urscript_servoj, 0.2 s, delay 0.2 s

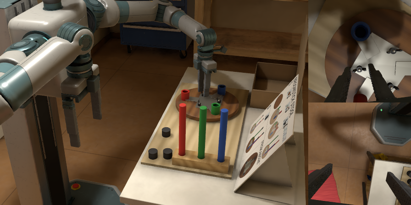R joints 100 81 -67 140 -63 109 -115, 331 -389 330, 0 0 -100, 2 100 0, 128. L joints 65 64 -76 111 77 -86 -96, 525 393 60, 0 0 -100, 62 -79 0, 42. Torso joints 661. Base. Camera 776 -1236 944, -25 83 -50, 96 27 -2
servoj([1.7381, 1.4158, -1.1646, 2.4425, -1.1008, 1.8990, -2.0051]) # right
rq_move(0) # right
servoj([1.1284, 1.1207, -1.3206, 1.9387, 1.3406, -1.4998, -1.6749]) # left
rq_move(172) # left
set_torso([0.661])
set_base([0.000, 0.000, 0.0000])

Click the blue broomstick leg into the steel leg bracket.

servoj([1.7374, 1.4160, -1.1651, 2.4421, -1.1019, 1.8985, -2.0060]) # right
servoj([1.2893, 1.1263, -1.2741, 1.9819, 1.4731, -1.6523, -1.6437]) # left
rq_move(164) # left
set_base([0.000, 0.000, -0.0001])
